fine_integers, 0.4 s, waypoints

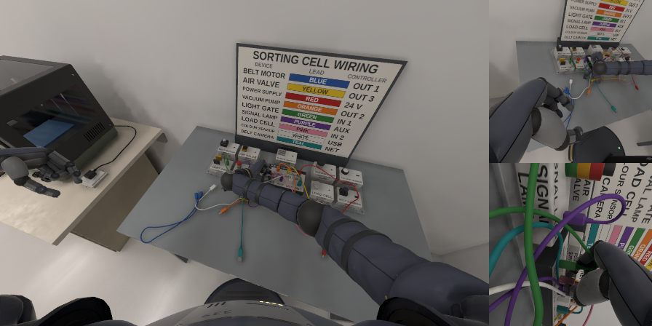R 576 -117 857, -6 -84 -53, 99 -12 8, 0, tips 10 39 123, 15 60 126, 7 45 63, -10 43 56, -22 42 51. L 341 412 1156, -41 -64 -65, -91 35 22, 17, tips 15 -25 124, 15 -70 126, 6 -43 74, -10 -40 66, -21 -39 60. Base. Head 0 50. Camera 126 1 1496, 64 0 -77, 0 -100 0
57614,-11729,85657,17338,14661,-8732,0,1036,3868,12334,1525,5990,12574,689,4466,6331,-995,4310,5640,-2189,4177,5098,34050,41188,115610,13977,-18400,3624,1680,1485,-2493,12419,1511,-7001,12595,626,-4345,7403,-958,-3991,6582,-2146,-3916,5964,0,0,0,1,8812

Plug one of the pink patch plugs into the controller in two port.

57599,-11870,85493,17363,14726,-8809,0,1916,6792,10927,2240,2714,10933,680,4471,6354,-1005,4325,5627,-2158,4200,5148,34120,41133,115600,13983,-18396,3611,1676,1455,-2483,12420,1510,-6973,12567,619,-4365,7399,-962,-3990,6587,-2123,-3931,5966,-5,-1,-6,-1,8808
